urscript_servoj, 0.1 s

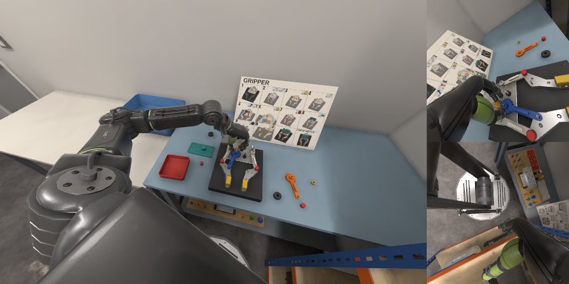R joints -63 8 -1 140 0 -80 -43, 1 -251 756, -43 -49 -76, 48 59 -65, 96, tips 15 -12 123, 21 106 124, 4 106 125, -13 107 122, -28 104 102. L joints 56 56 -63 114 65 -59 12, 461 166 943, 0 -1 -100, -73 68 -1, 22, tips 15 -29 124, 24 -66 126, 6 -66 126, -10 -40 66, -21 -39 60. Torso joints 458. Base. Head 33 49. Camera 85 44 1424, 55 36 -76, 55 -84 0
servoj([-1.1062, 0.1331, -0.0245, 2.4521, 0.0085, -1.4024, -0.7468]) # right
rq_move(0) # right
set_thumb([0.015, -0.012, 0.123]) # right
set_index([0.021, 0.106, 0.124]) # right
set_middle([0.004, 0.106, 0.125]) # right
set_ring([-0.013, 0.107, 0.122]) # right
set_little([-0.028, 0.104, 0.102]) # right
servoj([0.9721, 0.9742, -1.0948, 1.9967, 1.1405, -1.0277, 0.2095]) # left
rq_move(197) # left
set_thumb([0.015, -0.029, 0.124]) # left
set_index([0.024, -0.066, 0.126]) # left
set_middle([0.006, -0.066, 0.126]) # left
set_ring([-0.010, -0.040, 0.066]) # left
set_little([-0.021, -0.039, 0.060]) # left
set_torso([0.458])
set_base([0.000, 0.000, 0.0000])
set_head([0.5781, 0.8567])

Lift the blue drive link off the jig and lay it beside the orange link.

servoj([-1.1049, 0.1331, -0.0248, 2.4486, 0.0084, -1.4003, -0.7469]) # right
servoj([0.9726, 0.9745, -1.1048, 1.9933, 1.1370, -1.0183, 0.2101]) # left
rq_move(199) # left
set_thumb([0.015, -0.028, 0.124]) # left
set_index([0.024, -0.065, 0.126]) # left
set_torso([0.459])
set_base([0.000, 0.000, -0.0001])
set_head([0.5770, 0.8565])
